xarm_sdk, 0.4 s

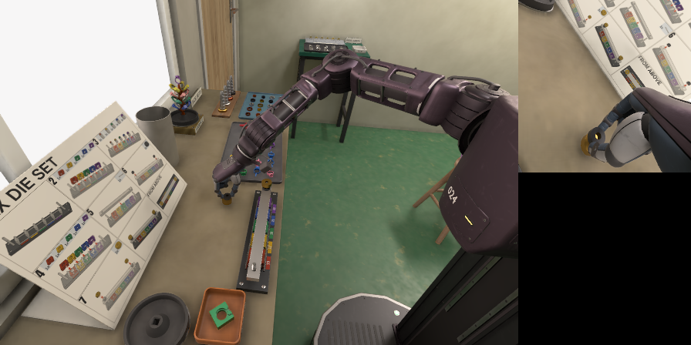R 583 -172 38, 0 0 -100, 93 37 0, 8, tips 13 24 104, 13 52 105, 5 37 56, -8 34 51, -18 33 46. Camera 444 370 568, 7 -77 -63, -99 -12 3
arm.set_servo_cartesian([582.6, -171.6, 38.3, 180.0, 0.2, 111.7])
arm.set_gripper_position(85)
arm.move_thumb(12.7, 24.0, 104.2)
arm.move_index(13.2, 52.1, 105.3)
arm.move_middle(4.9, 37.3, 55.8)
arm.move_ring(-7.8, 33.9, 50.7)
arm.move_little(-17.6, 33.2, 45.7)

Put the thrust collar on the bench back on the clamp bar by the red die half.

arm.set_servo_cartesian([545.4, -91.0, 62.6, 180.1, 0.1, 112.0])
arm.set_gripper_position(0)
arm.move_thumb(13.7, 35.3, 101.5)
arm.move_index(14.7, 41.9, 102.3)
arm.move_middle(5.0, 37.4, 52.8)
arm.move_ring(-8.4, 34.7, 47.4)
arm.move_little(-17.8, 34.2, 43.7)
